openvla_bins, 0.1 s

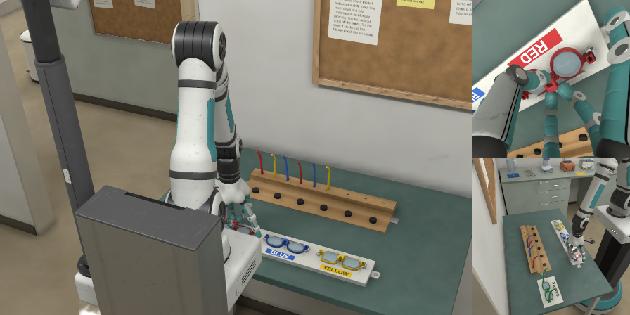R -7 182 1720, 7 84 54, 44 -51 74, 16, tips 0 -15 146, 90 -29 145, 10 13 147, -10 14 147, -89 -29 145. Base. Camera 1146, -5 -83 -55

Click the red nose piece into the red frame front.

128 131 128 128 128 127 2 128 128 128 128 128 128 128 128 128 128 128 128 128 128 128 128 128 128
